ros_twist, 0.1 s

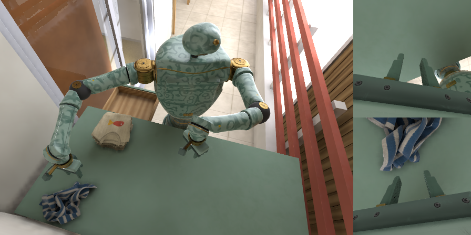R 494 -590 900, 11 -4 -99, -33 -94 0, 49. L 481 -35 1051, 0 0 -100, -87 -49 0, 36. Base. Camera 821 -174 1811, -57 9 -82, 8 100 5

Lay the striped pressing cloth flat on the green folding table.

right_twist: {linear: {x: 0.030, y: -0.046, z: -0.142}, angular: {x: 0.06, y: 0.21, z: 0.00}}
right_gripper: {position: 0.046}
left_twist: {linear: {x: 0.000, y: 0.000, z: 0.000}, angular: {x: 0.00, y: 0.00, z: 0.00}}
left_gripper: {position: 0.036}
cmd_vel: {linear: {x: 0.000, y: 0.000}, angular: {z: 0.00}}
